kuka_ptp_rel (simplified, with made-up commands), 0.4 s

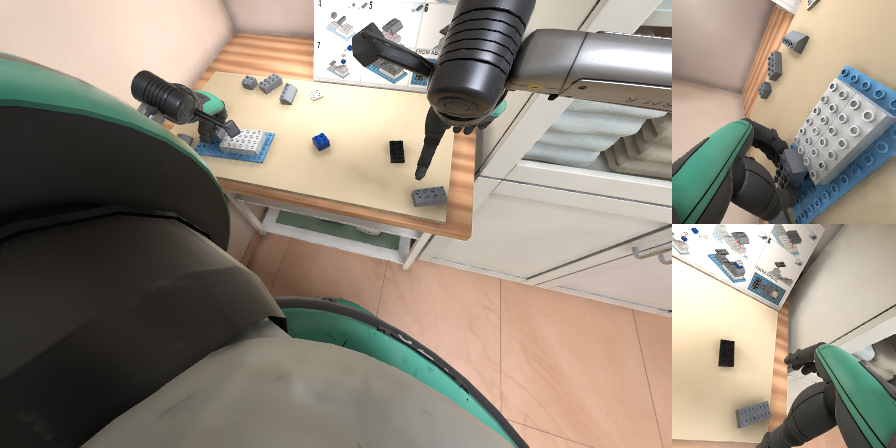R joints 102 14 -93 112 -124 93 -81, 423 83 159, 0 0 -100, 100 0 0, 96, tips 15 -12 123, 21 106 124, 4 106 125, -13 107 122, -28 104 102. L joints -34 37 45 124 23 -70 5, 310 587 45, -15 42 -89, -94 -34 0, 29, tips 12 -24 124, 23 -67 125, 5 -67 127, -10 -43 56, -22 -42 51. Torso joints 235. Base. Camera 112 40 464, 32 30 -90, 56 -82 -8

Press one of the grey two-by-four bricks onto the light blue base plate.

R: PTP_REL {A1 -0.06, A2 -0.10, A3 -0.06, A4 -0.14, A5 -0.04, A6 -0.05, A7 -0.02}
L: PTP_REL {A1 0.45, A2 -0.36, A3 1.71, A4 -1.00, A5 3.76, A6 0.13, A7 -0.99}
L: GRIP(42.3)
L: SET_thumb({thumb_x 1.7, thumb_y 10.0, thumb_z 0.2})
L: SET_index({index_x -0.1, index_y -10.1, index_z 0.1})
L: SET_middle({middle_x -0.1, middle_y -9.1, middle_z -0.7})
L: SET_ring({ring_x 0.3, ring_y 1.4, ring_z 3.9})
L: SET_little({little_x -0.5, little_y 0.6, little_z 2.2})
